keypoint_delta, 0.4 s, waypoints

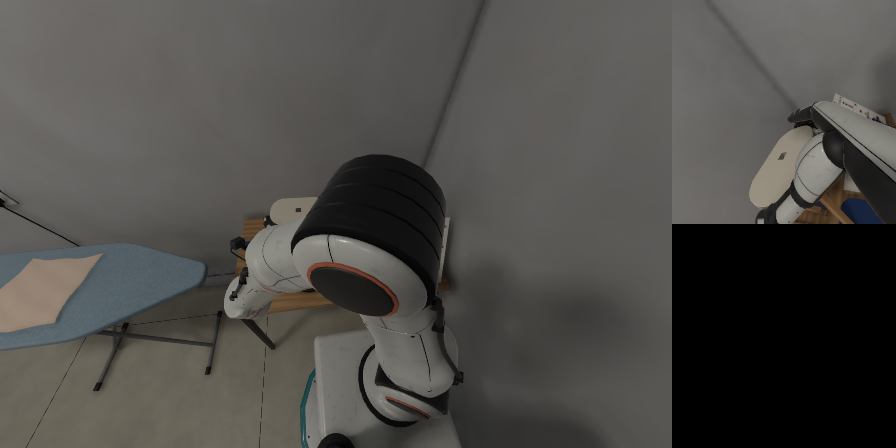R -119 500 474, -21 21 95, 97 -10 23, 136, tips 19 -25 168, 32 170 167, 5 164 172, -22 182 158, -46 154 141. Base. Camera 920, 0 76 64, 100 0 0

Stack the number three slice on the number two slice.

R501537494502480509504489500t500509504i500501500m501489502l499502498 B500500500
